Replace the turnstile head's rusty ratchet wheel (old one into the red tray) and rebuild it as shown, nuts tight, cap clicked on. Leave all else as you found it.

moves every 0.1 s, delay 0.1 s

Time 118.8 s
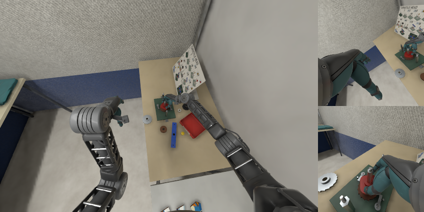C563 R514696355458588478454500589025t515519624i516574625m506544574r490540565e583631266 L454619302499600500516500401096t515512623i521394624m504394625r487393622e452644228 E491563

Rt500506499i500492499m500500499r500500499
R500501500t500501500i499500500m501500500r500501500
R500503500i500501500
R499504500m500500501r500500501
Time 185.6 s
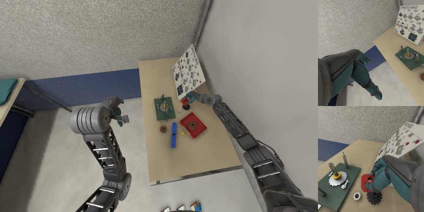C563 R553683357453588493484500599013t515529624i516568625m506544563r490542556e611628252 L454618302499600500516500401096t515512623i521394624m504394625r487393622e456644228 E491563

R448478498500487500500
R448478498500488501500
R449479499500488501500
R450480499500488500500
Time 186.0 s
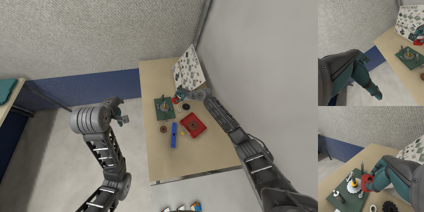C563 R532675356455588485468500595013t515529624i516568625m506545563r489543556e604628259 L454618302499600500516500401096t515512623i521394624m504394625r487393622e456644228 E491563

R456485499500490500500
R465493499500492500500
R477505499500495500500
R487514499500497500500
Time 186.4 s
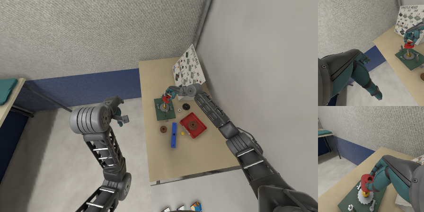C563 R516670355457588479456500590013t515529624i516568625m506545563r489543556e595628266 L454619302499600500516500401096t515512623i521394624m504394625r487393622e456644228 E491563

R495515499
R499509500
R500503501500500500500
hold
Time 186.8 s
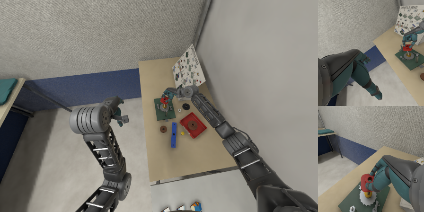C563 R514675355457588478454500589013t515529624i516568625m506545563r489543556e591629266 L454618302499600500516500401096t515512623i521394624m504394625r487393622e456644228 E491563

R500499500
hold
R501501498
R501504497
R500506497
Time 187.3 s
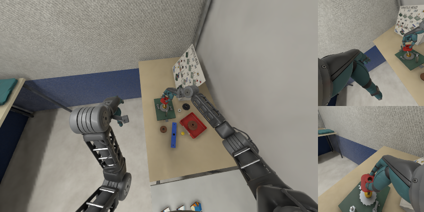C563 R514675355457588478454500589013t515529624i516568625m506545563r489543556e591629266 L454618302499600500516500401096t515512623i521394624m504394625r487393622e456644228 E491563

R500506499
R500506500
R500506500
R500506499
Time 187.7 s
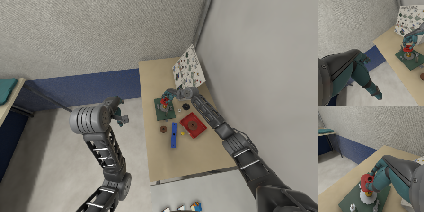C563 R514677354457588478454500589013t515529624i516568625m506545563r489543556e591629266 L454618302499600500516500401096t515512623i521394624m504394625r487393622e456644228 E491563

R500506500
R500506500
R500505500
R500503500
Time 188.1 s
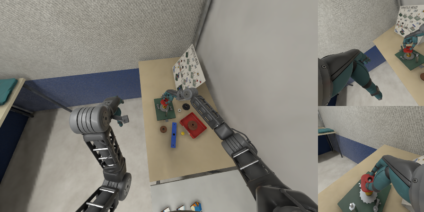C563 R514680354457588478454500589013t515529624i516568625m506545563r489543556e590630265 L454618302499600500516500401096t515512623i521394624m504394625r487393622e456644228 E491563

hold
hold
hold
R500508500
R500517500
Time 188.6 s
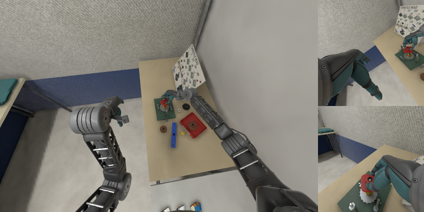C563 R514680354457588478454500589013t515529624i516568625m506545563r489543556e590630265 L454618302499600500516500401096t515512623i521394624m504394625r487393622e456644228 E491563

R500526500
R500528500
R499527500
R500524500
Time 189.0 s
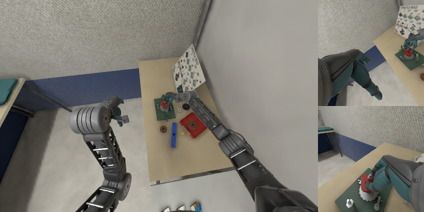C563 R514689354457588478454500589013t515529624i516568625m506545563r489543556e587631265 L454618302499600500516500401096t515512623i521394624m504394625r487393622e456644228 E491563

R500517500
R500511501
R500505501
hold
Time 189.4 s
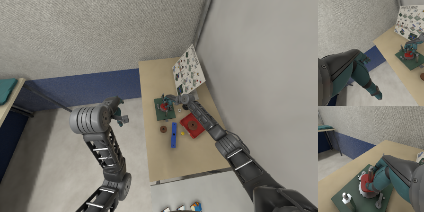C563 R514697354457588478454500589013t515529624i516568625m506545563r489543556e583632265 L454618302499600500516500401096t515512623i521394624m504394625r487393622e456644228 E491563

hold
Rt501512497i501488497
Rt500504499i500496499
Rt500499500i500501500
Rt500497500i500503500
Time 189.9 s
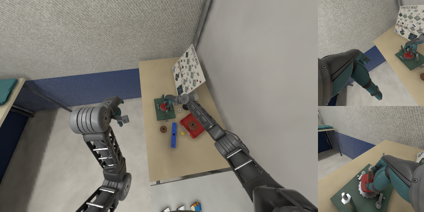C563 R514697354457588478454500589014t515528624i515568625m506545563r489543556e583632265 L454618302499600500516500401096t515512623i521394624m504394625r487393622e456644228 E491563

Rt500495500i500505500
Rt500481500i500518500m500499505r500498504
Rt500480500i500518500m500499506r501497506
Rt500482500i500513500m500500506r501497507
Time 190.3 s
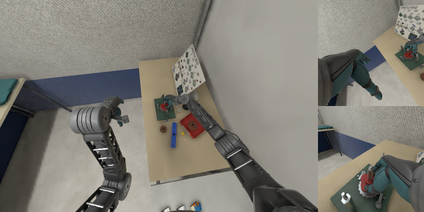C563 R514697354458588478454500589030t515517625i515579626m506544565r489541558e583632265 L454618302499600500516500401096t515512623i521394624m504394625r487393622e456644228 E491563

Rt500492500i500504500m500500506r500499506
Rt500498500m500499505r500500504
R500499500t500501500m500499504r500501503
R500491499
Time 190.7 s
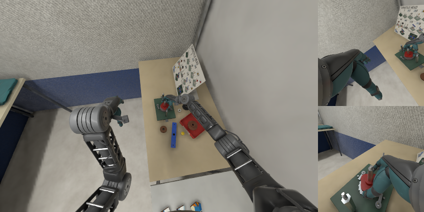C563 R514697354458588478454500589046t515505624i515588625m506544573r490540565e583632265 L454618302499600500516500401096t515512623i521394624m504394625r487393622e456644228 E491563

R500481499m500500501e512496501
R500469500
R501461501
R500457500
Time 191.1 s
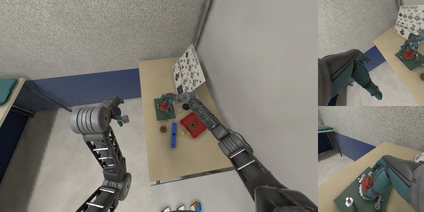C563 R514688354458588478454500589045t515506624i515587625m506543574r490540566e587631265 L454619302499600500516500401096t515512623i521394624m504394625r487393622e456644228 E491563

R500458499
R500463496499499500500
R500470491500498500500
R500483481500496500500
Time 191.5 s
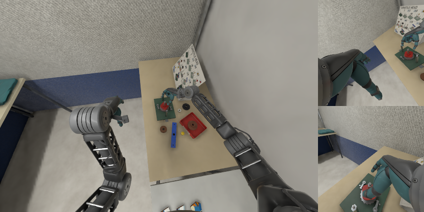C563 R514672353458588478454500589045t515506624i515587625m506543574r490540566e592628266 L454619302499600500516500401096t515512623i521394624m504394625r487393622e456644228 E491563

R499495470500494500500
R499506460499492500500
R498510453499490500500
R498513450499490501500
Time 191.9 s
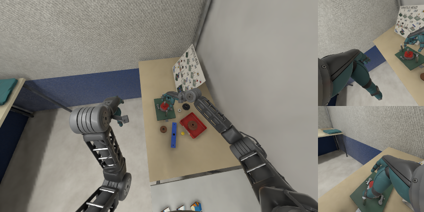C563 R514671341460588475446500584045t515506624i515587625m506543574r490540566e599629261 L454619302499600500516500401096t515512623i521394624m504394625r487393622e456644228 E491563

R498515450500490501500
R499521452500490500500
R498527456500491500500
R499536465499493500500
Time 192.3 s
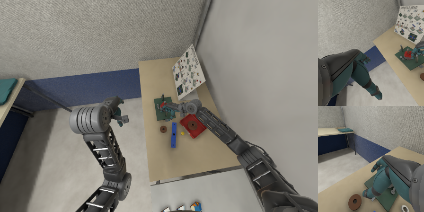C563 R513678321464588469435500576045t515506624i515587625m506543574r490540566e606632251 L454619302499600500516500401096t515512623i521394624m504394625r487393622e456644228 E491563

R499542473499494500500
R499547483
R499546490500498500500
R499539495
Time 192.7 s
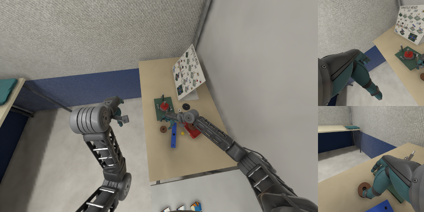C563 R513697310466588466430500571045t515506624i515587625m506543574r490540566e605636244 L454619302499600500516500401096t515512623i521394624m504394625r487393622e456644228 E491563

R500527499
R501514501
hold
hold
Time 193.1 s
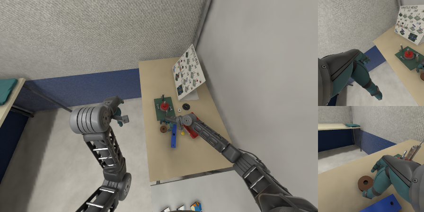C563 R513704310466588466430500571045t515506624i515587625m506543574r490540566e602637244 L454619302499600500516500401096t515512623i521394624m504394625r487393622e456644228 E491563

R500500500
hold
R499501500
R498503499
R497504498
R497505497
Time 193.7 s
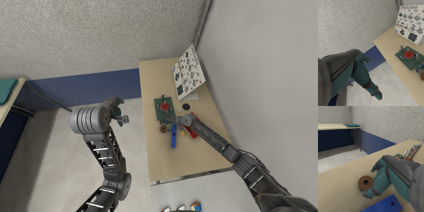C563 R513705310466588466430500571045t515506624i515587625m506543574r490540566e602638244 L454619302499600500516500401096t515512623i521394624m504394625r487393622e456644228 E491563

R498505497
R498505497
R498505498
R497505498
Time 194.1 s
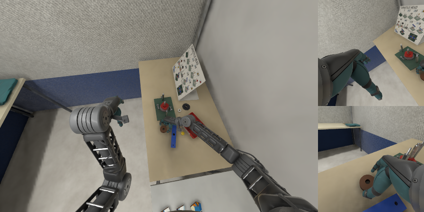C563 R512707309466588466430500571045t515506624i515587625m506543574r490540566e601638243 L454619302499600500516500401096t515512623i521394624m504394625r487393622e456644228 E491563

R497505498
R497505498
R499505498
R500505499
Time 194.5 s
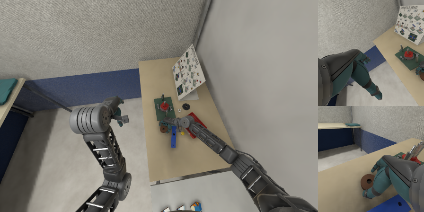C563 R511709308466588466430500571045t515506624i515587625m506543574r490540566e600639243 L454619302499600500516500401096t515512623i521394624m504394625r487393622e456644228 E491563

R500505500
R500505500
R500500500t500501500
hold
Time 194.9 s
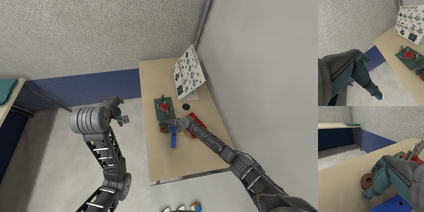C563 R511710308466588466430500571046t516505624i515587626m506543574r490540566e599639243 L454619302499600500516500401096t515512623i521394624m504394625r487393622e456644228 E491563

Rt499502500
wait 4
R500499500
hold
hold
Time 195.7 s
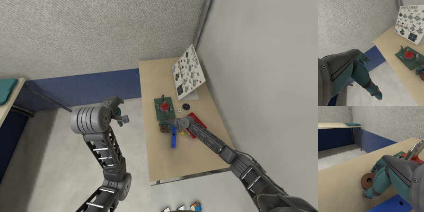C563 R511710308466588466430500571044t515506624i515587626m506543574r490540566e599639243 L454619302499600500516500401096t515512623i521394624m504394625r487393622e456644228 E491563

hold
Rt500504500i500495500
hold
Rt500504500
Rt500504500i500495500
Rt500504500i500495500
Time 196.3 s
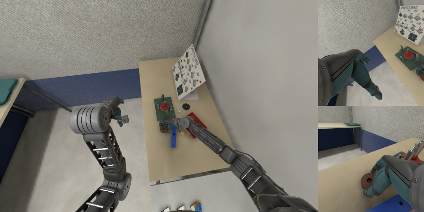C563 R511710308466588466430500571038t515510624i515583626m506543574r490540566e599639243 L454619302499600500516500401096t515512623i521394624m504394625r487393622e456644228 E491563

Ri500495500
Rt500504500i500495500
Ri500495500
Ri500497500
Rt501509499i501491498m500500498r500500498
Rt502516498i502484497m500500497r500500497
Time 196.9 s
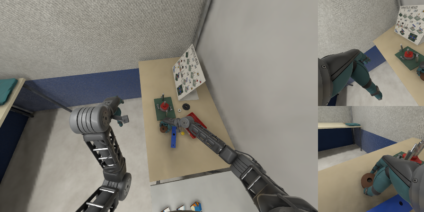C563 R511710308466588466430500571032t515513624i515577626m506543574r490540566e599639243 L454619302499600500516500401096t515512623i521394624m504394625r487393622e456644228 E491563

Rt502517498i502483497m500500497
R500497500t501519497i501482497m500500497r500500497
R500491500m500500497r500500497
R500479500m500500497
